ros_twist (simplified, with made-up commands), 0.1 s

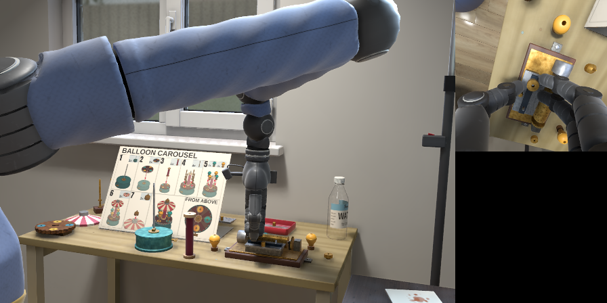R 756 -319 74, 1 2 -100, 93 36 1, 22, tips 0 -23 176, 15 22 178, -15 21 178. Camera -418 -803 446, 89 43 -14, 43 -90 2

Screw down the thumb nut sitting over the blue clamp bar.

twist: {linear: {x: 0.003, y: -0.005, z: 0.001}, angular: {x: -0.02, y: -0.03, z: 1.78}}
gripper: {position: 0.023}
thumb: {thumb_x: 0.000, thumb_y: 0.000, thumb_z: 0.000}
index: {index_x: 0.000, index_y: 0.000, index_z: 0.000}
middle: {middle_x: 0.000, middle_y: 0.000, middle_z: 0.000}
